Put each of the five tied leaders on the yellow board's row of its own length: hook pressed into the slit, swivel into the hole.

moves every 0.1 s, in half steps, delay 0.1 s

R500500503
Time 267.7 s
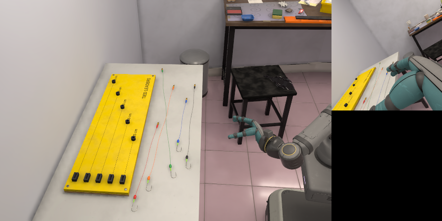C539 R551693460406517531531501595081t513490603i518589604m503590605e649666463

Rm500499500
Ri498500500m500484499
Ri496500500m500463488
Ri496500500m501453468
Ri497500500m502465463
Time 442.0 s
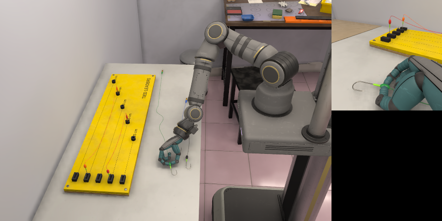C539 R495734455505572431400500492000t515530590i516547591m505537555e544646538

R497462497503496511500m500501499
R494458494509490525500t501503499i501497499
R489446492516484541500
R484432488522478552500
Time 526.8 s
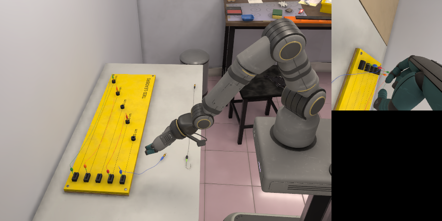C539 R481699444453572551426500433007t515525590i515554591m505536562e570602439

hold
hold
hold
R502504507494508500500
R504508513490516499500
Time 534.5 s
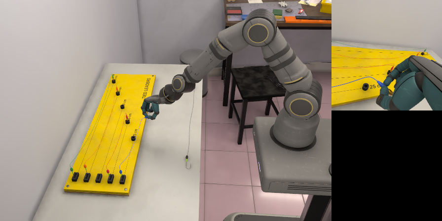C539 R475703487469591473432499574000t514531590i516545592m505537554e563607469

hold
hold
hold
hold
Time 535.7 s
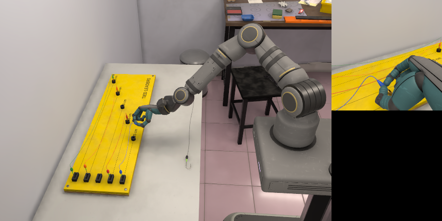C539 R462711486441557444432501573000t516531590i516545591m505537554e569635506

R469556509461502543500e544724520
R485562507475502529500e534672491
R494554503488502516500e517608483
R500542500e508562486
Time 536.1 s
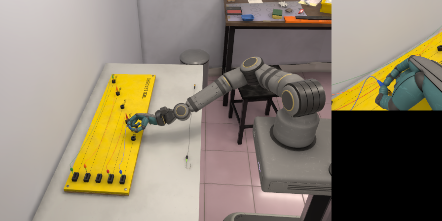C539 R456719487430529435432501574000t516531590i516545591m505537554e576672513

R500526500e500526492
R500518500499500501500e494508494
R499514499e490502496
R500514497e491498497
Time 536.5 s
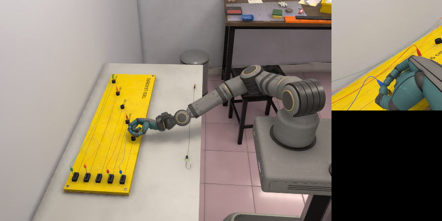C539 R456724487429526435433500574000t516531590i516545591m505537554e577679512

R501512501e493496499
R504512504t499503499e494494500
R506508506e499492501
R506506506e500490503
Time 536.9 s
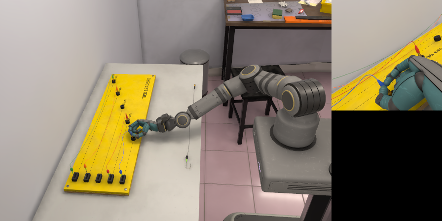C539 R457726487429526435433500574000t515531590i516545591m505537554e576679511

R504504504
hold
hold
hold
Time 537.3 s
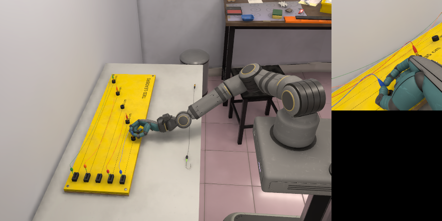C539 R458726488429526435433500574000t515531591i516545591m505537554e576678512

hold
Rt500502499i501497499
Rt500501500i500499500
Rt500499500i500501500
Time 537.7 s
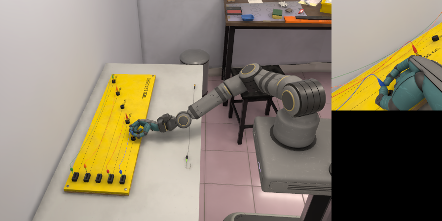C539 R458726488429526435433500574000t515530591i516545591m505537554e576678512

R500502500t500498500i500502500
Rt500497500i500502500
Rt500497500i499503500
Rt500495500i499506500m500499503
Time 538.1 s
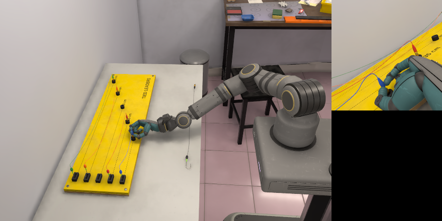C539 R458726488429526435433500574002t515528591i516547592m505537554e576678512

Rt500497500i499506500m500500505
Rt499498500m500499506
Rm500500505
hold
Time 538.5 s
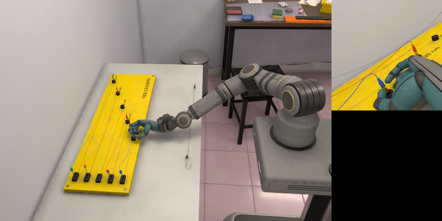C539 R458726488429526435433500574008t515525591i515553592m505536560e576678512

hold
R499498499504500496500m500500501
R499494499514500486500
R500492497526498470500
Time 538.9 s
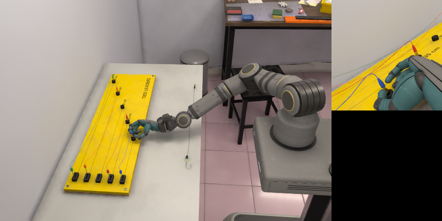C539 R458726488429528435433500574008t514525591i515554592m505536562e576677512

R500492497540498455500
R500490500550500445500
R500486503555500440500
R499482504557502438500
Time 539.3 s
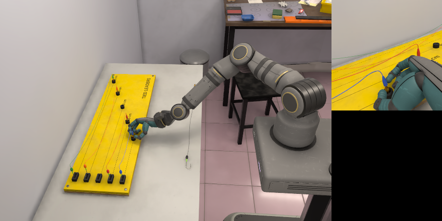C539 R458727487441558444432501573008t514525591i515554592m505536562e565654509

R496478504555502442500
R493476504551502447500
R492476503546502452500
R490476499542500460500
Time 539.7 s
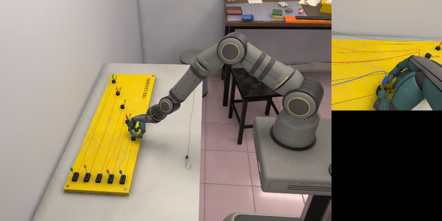C539 R459727489466588467432502573008t514525591i515554592m505536562e548630482

R490476496531500471500
hold
R496492499
hold
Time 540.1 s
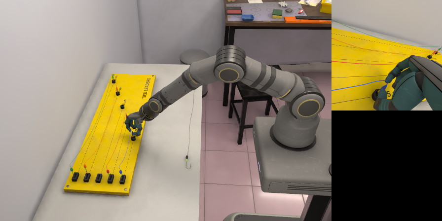C539 R458724489481596481432501574008t514525591i515554592m505536562e542628456

hold
hold
R501500501503500500500
hold
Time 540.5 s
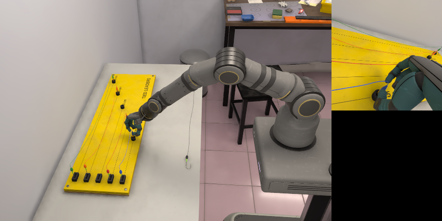C539 R458724489481597482432501574008t514525591i515554592m505536562e541629454

Rt500505500i500495500
R501500501
Ri500495500
Ri500495500
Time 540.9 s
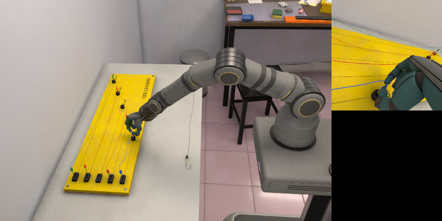C539 R458724489481597483432500574002t514528591i515550592m505536562e541629454

Rt500502500i500495500
Rt500502500i501495500
Rt500504499i501496499
Rt501503498i501497498
